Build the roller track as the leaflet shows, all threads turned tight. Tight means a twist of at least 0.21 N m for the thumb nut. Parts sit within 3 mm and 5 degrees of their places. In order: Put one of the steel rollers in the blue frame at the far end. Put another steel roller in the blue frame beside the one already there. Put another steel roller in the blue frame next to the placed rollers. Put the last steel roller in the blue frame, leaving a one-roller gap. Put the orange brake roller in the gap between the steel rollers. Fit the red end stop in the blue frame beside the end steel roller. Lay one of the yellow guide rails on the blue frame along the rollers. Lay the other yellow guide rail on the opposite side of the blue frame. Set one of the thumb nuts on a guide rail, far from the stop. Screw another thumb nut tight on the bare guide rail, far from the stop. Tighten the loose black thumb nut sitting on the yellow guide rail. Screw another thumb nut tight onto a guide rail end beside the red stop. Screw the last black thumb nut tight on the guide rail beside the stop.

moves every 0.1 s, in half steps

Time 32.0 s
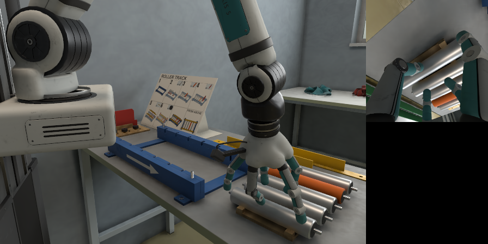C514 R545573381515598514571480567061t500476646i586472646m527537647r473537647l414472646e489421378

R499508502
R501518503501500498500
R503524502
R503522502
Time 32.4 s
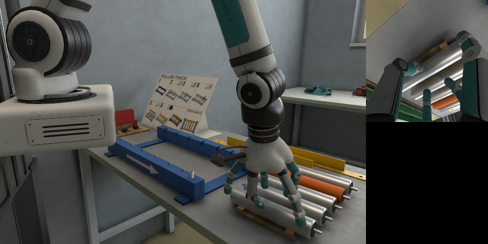C514 R546577382515598514571479567061t500476646i586472646m527537647r473537647l414472646e492424378

R502528504
R504534505
R502534504
R501526503
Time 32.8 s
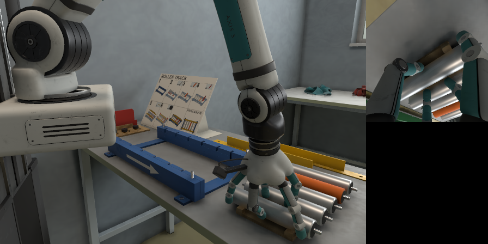C514 R547584383515598514571479567061t500476646i586472646m527537647r473537647l414472646e498428378

R500514500
hold
hold
hold
Rt500507501m497495501r503496501
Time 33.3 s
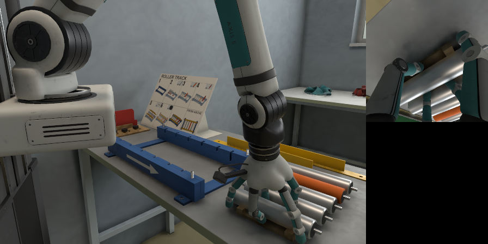C514 R547586383515598514571479567061t500476646i586472646m527537647r473537647l414472646e499430378

hold
Rt500509500m496495501r504495501
Rt500508499m495494500r504494500
Rt500512497r504494500
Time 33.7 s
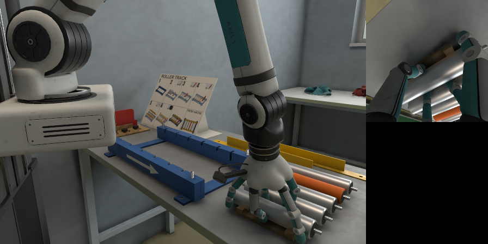C514 R547586383515598514571479567051t500482648i586472646m524534649r476533648l414472646e499430378

Rt500514495m496494500r504493500
Rt500517492m496493499
Rt500519489r504492499
Rt500518489
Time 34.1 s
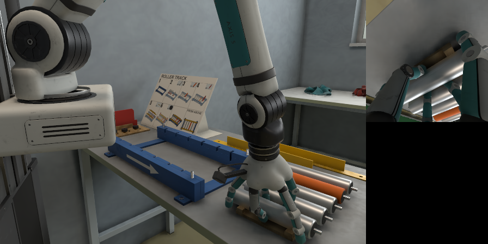C514 R547585383515598514571479567049t500484649i586472646m523534649r477534650l414472646e499430378

Rt500516489m497492499
hold
hold
R502482501
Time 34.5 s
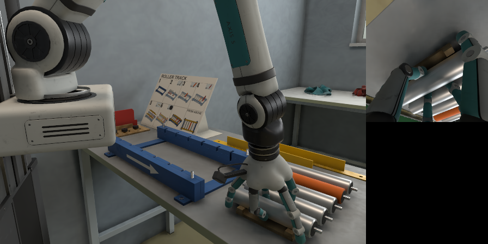C514 R547585383515598514571479567050t500486646i586472646m523535650r477535650l414472646e499430378

R501464503
R497446505
R489434510500496500500
R475434532499488502500
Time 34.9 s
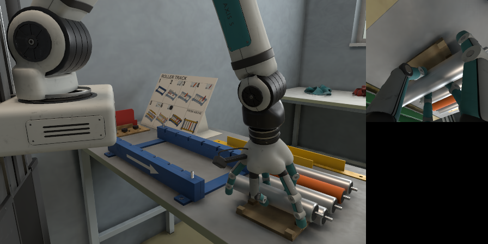C514 R547575384515598515571479568050t500486646i586472646m523536650r477536650l414472646e492423379

R459442557498480503500
R446456577496472502500
R439466584496470502500
R437474588498468503500
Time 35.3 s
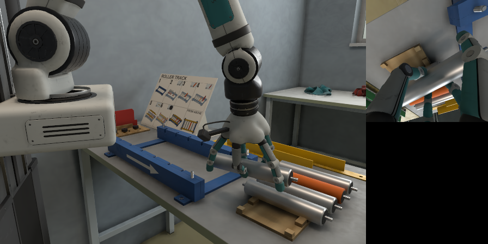C514 R536566399511598514557482580050t500486646i586472646m523536650r477536650l414472646e480415387

R437478588498468503500
R437480588498468503500
R437482588499466502500
R436484590497466501500
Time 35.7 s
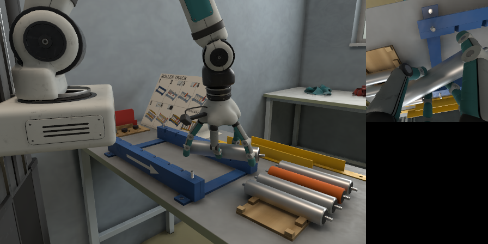C514 R523562419506599513537485592050t500487645i586472646m523536650r477536650l414472646e471412395

R434488588496468502500
R436488590498468503500
R437490588499466502500
R436490590497466501500
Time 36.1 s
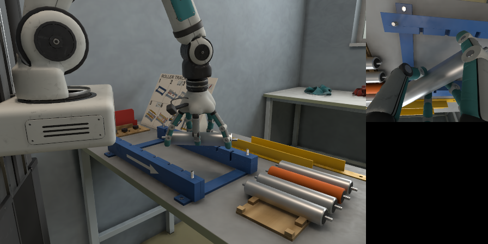C514 R509560438502599511513489598050t500487645i586472646m523536650r477536650l414472646e465411402

R436492590497468501500
R438494591499468502500
R436498590499468502500
R436498590497468501500
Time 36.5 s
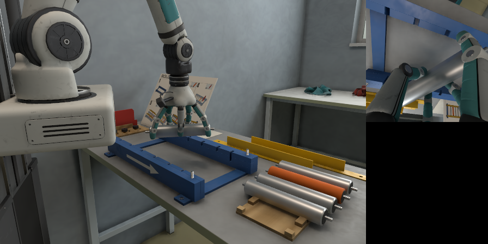C514 R496560458500600508490492599050t500487645i586472646m523536650r477536650l414472646e460411410

R435498591497466501500
R435500591497466501500
R438504591497468501500
R438506591497468501500
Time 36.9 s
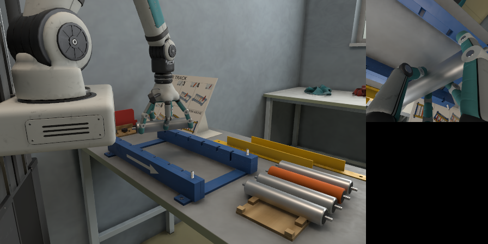C514 R483560477499600504466496594050t500487645i586472646m523536650r477536650l414472646e456415421

R436508590498468499500
R436512590498466499500
R438518586498468499500
R445526574498472499500
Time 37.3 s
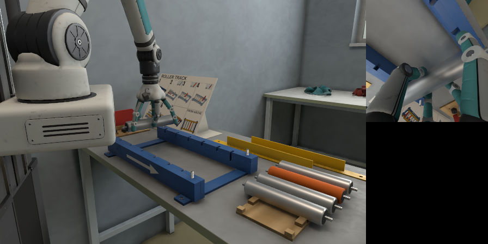C514 R469564497500600501444499583050t500487645i586472646m523536651r477536650l414472646e452421434

R455534559500478500500
R474536533500488500500
R491532511
R500516500
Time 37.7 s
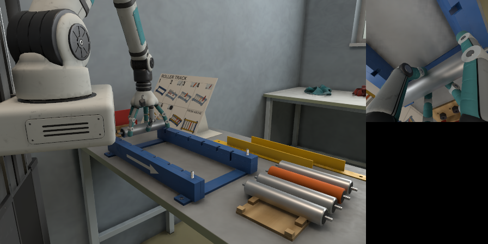C514 R463572505500600499436501577050t500487645i586472646m523537651r477536650l414472646e450428444

R501502498
hold
R499498497502498501500
hold
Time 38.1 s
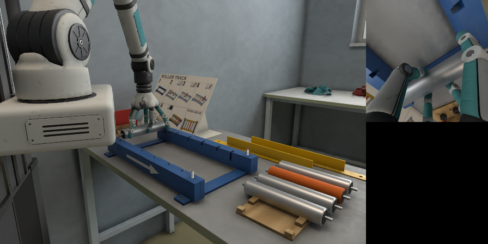C514 R463572505500600500435500576050t500487645i586472646m523537651r477536650l414472646e450429444

hold
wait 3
R499494497
hold
R499496497
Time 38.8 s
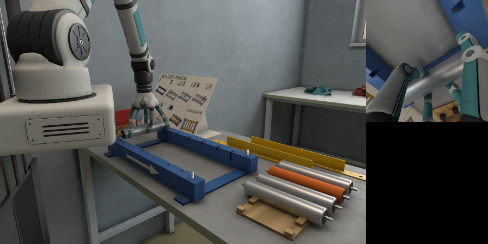C514 R463572505500600500435500576050t500487645i586472646m523537651r477536650l414472646e450429444

hold
hold
R499510497
R500520496
R502526497
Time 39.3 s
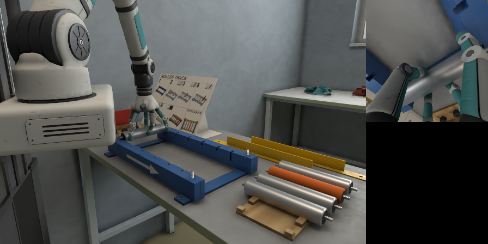C514 R463575505500600500435500576050t500487645i586472646m523537651r477536650l414472646e451430445

R501522498
R499520497
R498514499
R499508497
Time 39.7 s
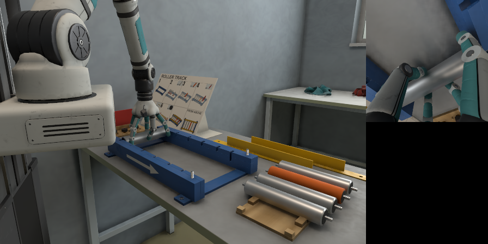C514 R464580505500600500435500576050t500487645i586472646m523537651r477536650l414472646e452433448

hold
hold
hold
Rt500493499m504506500r494508500
Rm506508500
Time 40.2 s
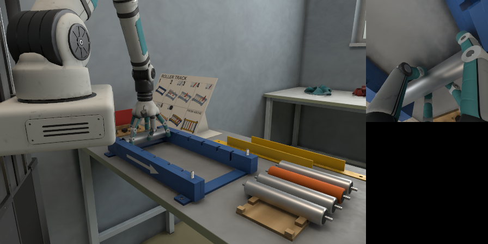C514 R464580505500600500435500576055t500485644i586472646m524538651r475539651l414472646e452433448

Rm506508500r494509500
R499500497t500490500m506506499r495506499
Rt500493502m504502498r497502498
Rm503501498r497501498
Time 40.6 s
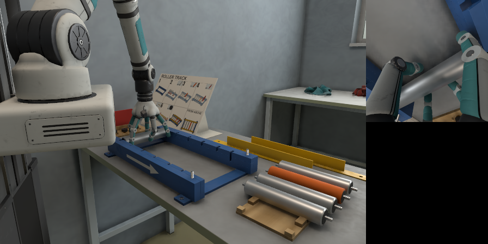C514 R464580505500600500435500576073t500475645i586472646m531545649r470545649l414472646e452433448

Rm502500498r498500498
Rm501499498r499499498
Rm500498498r500498498
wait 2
R498482499
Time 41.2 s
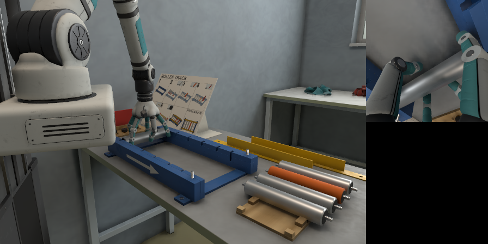C514 R464580505500600500435500576072t500474646i586472646m531543647r469543647l414472646e452433448

R498464499
R499448497
R503442495500502500500
R516448479500508500500
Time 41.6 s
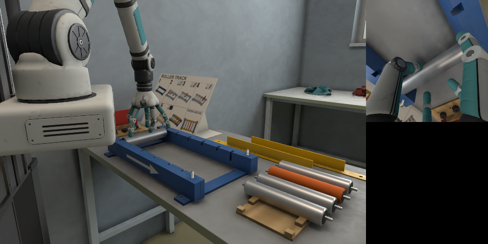C514 R464569505500600501436499577072t500474646i586472646m531543647r469543647l414472646e451428443

R531460458500516500500
R550474437502524501500
R563482424503528502500
R567490417503532502500
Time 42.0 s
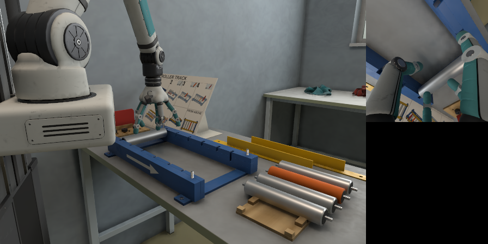C514 R477564489499600503454497589072t500474646i586472646m531543647r469543647l414472646e456419430

R568494415503532502500
R569498414503532502500
R569500414504532500500
R568502415503532499500
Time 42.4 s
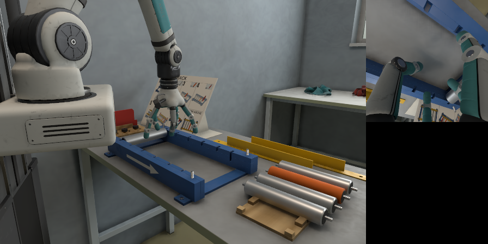C514 R490564473498600506474493596072t500474646i586472646m531543647r469543647l414472646e461417423

R568504415503532499500
R568504415503532499500
R568504415503532499500
R568506415503532499500
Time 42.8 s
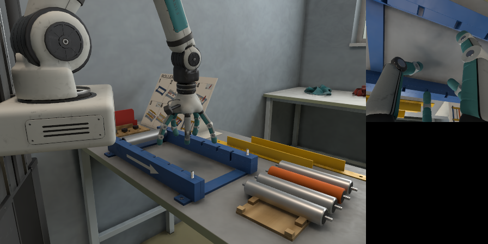C514 R505566455500600509497491600072t500474646i586472646m531543647r469543647l414472646e467415414

R568506415503532499500
R566508414504532498500
R566508414504532498500
R568508415504532498500
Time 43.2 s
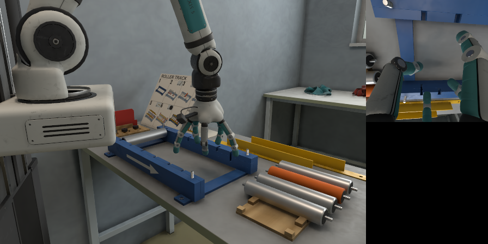C514 R519567437502599513521487597072t500474646i586472646m531543647r469543647l414472646e474415406

R568508415504532498500
R568510415504532498500
R568510415502532497500
R566510414502532497500
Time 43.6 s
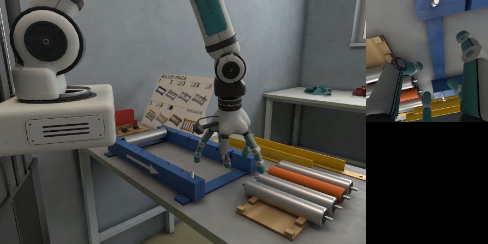C514 R534570419507599514543484589072t500474646i586472646m531543647r469543647l414472646e482418398

R566508414502534497500
R566508414502534497500
R567508417502532497500
R560508424502528497500
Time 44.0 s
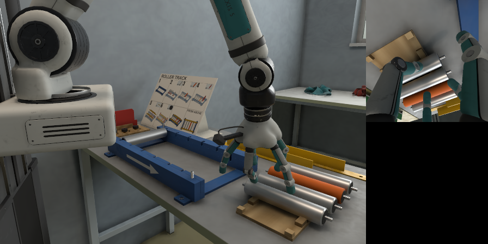C514 R549572401512598515563481575072t500474646i586472646m531543647r469543647l414472646e490421389

R552508433502526497500
R538504451501520498500
R526502467501512498500
R511500483499506497500
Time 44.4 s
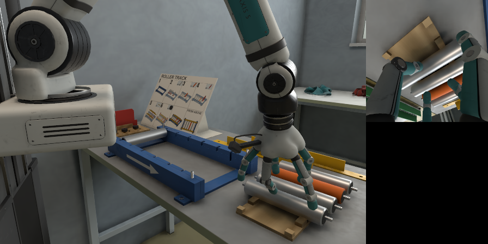C514 R556573392515598514572479567072t500474646i586472646m531543647r469543647l414472646e494424384

hold
hold
hold
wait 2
Rt500502500m495494500r505493500
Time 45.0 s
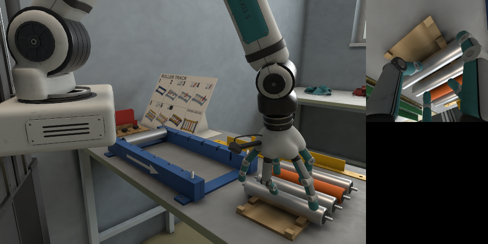C514 R556573391515598514572479566072t500474646i586472646m531543647r469543647l414472646e494424383

hold
Rm496494500
hold
hold
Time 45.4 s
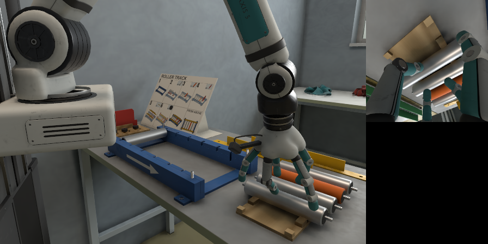C514 R556573391515598514572479566060t500476646i586472646m527536647r474537647l414472646e494424383

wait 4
R500508500
R503518502
R503524502
R503524502
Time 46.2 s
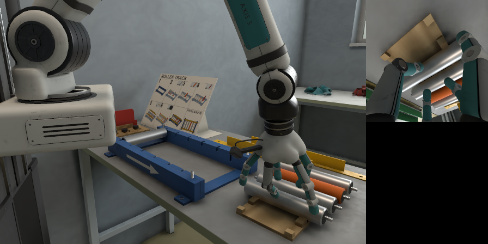C514 R557576392515598514572479566060t500476646i586472646m527536647r474537647l414472646e497427384

R502528504
R504532505500500500500
R502532504
R502528504
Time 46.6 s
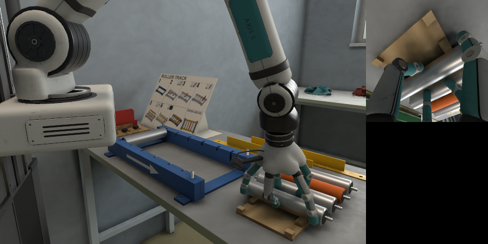C514 R558583393515598514572480567060t500476646i586472646m527536647r474537647l414472646e501432384

R502514501
hold
R498498499
hold
Rt500507501m495494500r504494500
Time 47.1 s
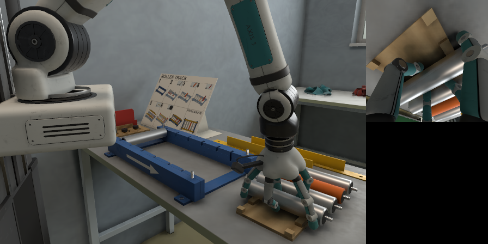C514 R558585393515598514572480566060t500476646i586472646m527536647r474537647l414472646e503433384

Rm497496502r503496502
Rt500508501m497496502r503496502
Rt500509499m497495501r503495501
Rt500511498m496494501r503494501
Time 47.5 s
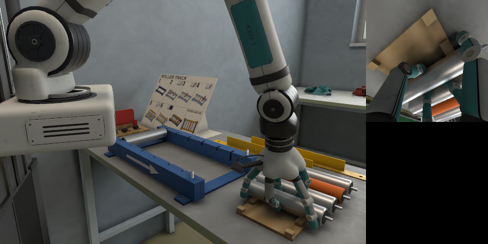C514 R558585393515598514572480567051t500481649i586472646m524533649r476533649l414472646e503433384

Rt500514495m496493500r503493500
Rt500517492
Rt500519489
Rt500518489
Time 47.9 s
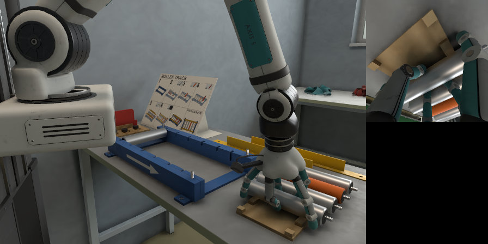C514 R558585393515598514572480567049t500484649i586472646m523534650r477534650l414472646e503433384

Rt500516489
hold
hold
hold
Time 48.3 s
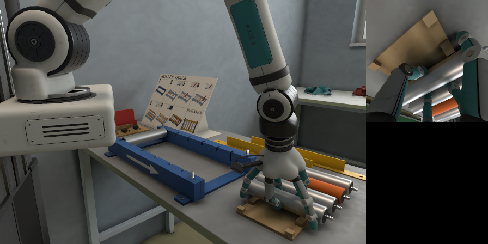C514 R558585393515598514572480567050t500485646i586472646m523535651r477535650l414472646e503433384

R500484500
R500466500
R499452502
R494446506500496500500
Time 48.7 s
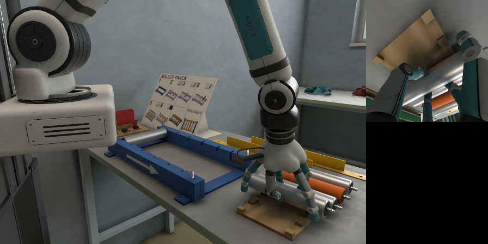C514 R558580393515598514572480567050t500486646i586472646m523536651r477536651l414472646e499429384

R478450519499490502500
R463460540499482502500
R448468559498472503500
R438474572498466503500
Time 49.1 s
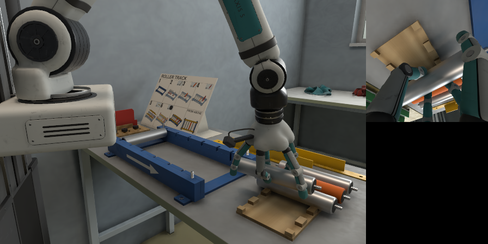C514 R551571402512598514563481576050t500486646i586472646m523536651r477536651l414472646e491422388

R432478577496464502500
R429480578496464502500
R429482578498464503500
R429486578498464503500
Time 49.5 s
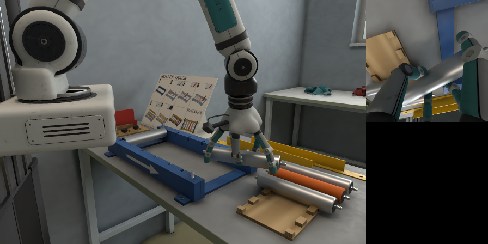C514 R537567419506599513541485590050t500486646i586472646m523536651r477536651l414472646e483418396

R431488579496464502500
R431488579496464502500
R429488578496464502500
R429490578497462501500
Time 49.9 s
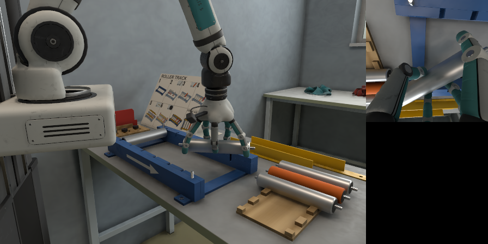C514 R522566436502599511515489598050t500486646i586472646m523536651r477536651l414472646e475415405

R431490579497462501500
R431492579497464501500
R430492581497464501500
R428494580497464501500
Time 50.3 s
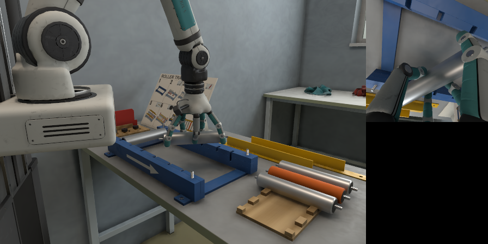C514 R507565454500600507488493599050t500486646i586472646m523536651r477536651l414472646e468415413

R429496578497464501500
R429498578496464500500
R431500579496464500500
R430500581497464501500
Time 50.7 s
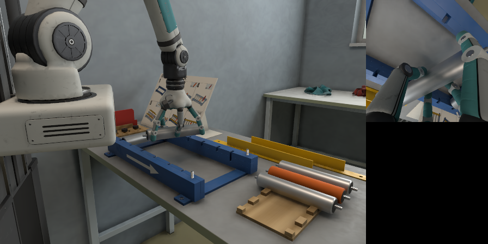C514 R492565471499600503462497592050t500486645i586472646m523536651r477536651l414472646e462417422

R429504578498464499500
R433508576498464499500
R443516563498470499500
R458520547498478499500
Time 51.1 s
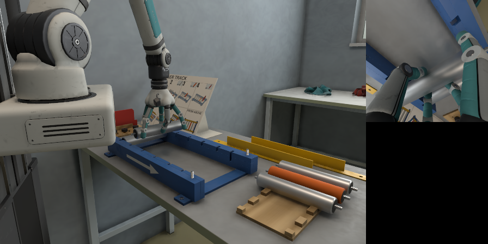C514 R478567488500600500440500580050t500487645i586472646m523536651r477536651l414472646e457421433

R475524524500488500500
R490524508
R498514499
hold
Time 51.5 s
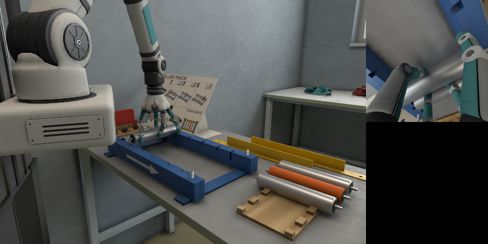C514 R475572491500600499435501576050t500487645i586472646m523536651r477536651l414472646e456425438

hold
hold
R500508496
R502520497
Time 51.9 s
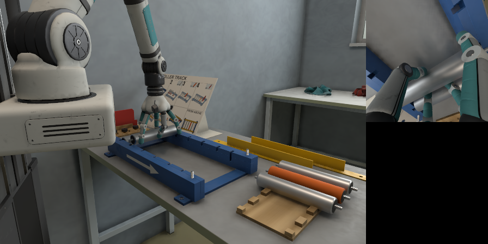C514 R475574491500600499436500576050t500487645i586472646m523536651r477536651l414472646e457425438

R502526497
R501522498503500499500
R499520497
R499514497
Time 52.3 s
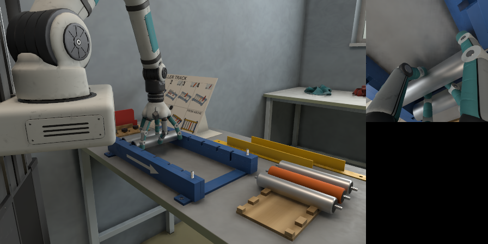C514 R476579491500600500436500576050t500487645i586472646m523536651r477536651l414472646e458428441

R499506497
R498500499
hold
hold
Rt500493499m506508500r496506500
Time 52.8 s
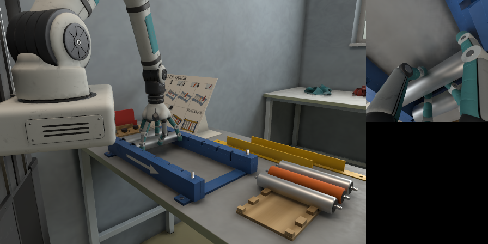C514 R476580491500600500436500576050t500487645i586472646m523536651r477536651l414472646e458429442

Rr494508500
Rm506509500r493508500
R499498497t500490500m505506499r494506499
Rt500493501m504502498r497502498
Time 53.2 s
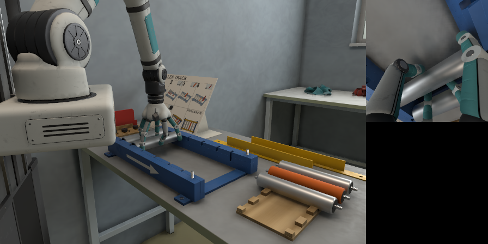C514 R476580491500600500436500576069t500479644i586472646m529545651r470544651l414472646e458429442

Rt500495502m504501498r497501498
hold
Rm501499498r499499498
hold
